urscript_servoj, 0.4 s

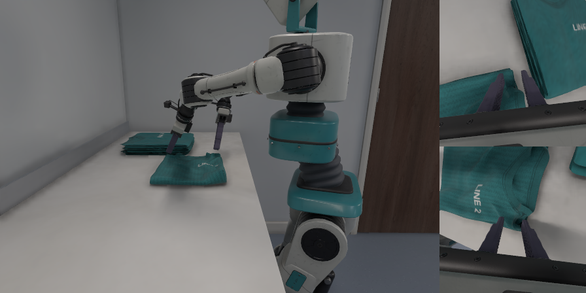R joints 78 67 -93 107 -80 62 11, 428 -238 68, 3 40 -92, 41 -84 -35, 39. L joints 78 -14 -98 48 59 -55 -89, 621 -162 67, 51 -22 -83, 19 -91 36, 39. Torso joints 379. Base. Camera -18 905 399, 34 -90 -26, -94 -35 1
servoj([1.3562, 1.1623, -1.6221, 1.8604, -1.4016, 1.0837, 0.1837]) # right
rq_move(177) # right
servoj([1.3694, -0.2403, -1.7050, 0.8439, 1.0254, -0.9585, -1.5539]) # left
rq_move(178) # left
set_torso([0.379])
set_base([0.000, 0.000, 0.0000])

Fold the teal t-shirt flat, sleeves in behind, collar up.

servoj([1.4348, 1.1069, -1.6246, 1.9715, -1.5185, 1.1798, 0.4227]) # right
rq_move(149) # right
servoj([1.4260, -0.2184, -1.6506, 0.8634, 1.1260, -1.1012, -1.6138]) # left
rq_move(150) # left
set_base([0.000, 0.000, 0.0002])
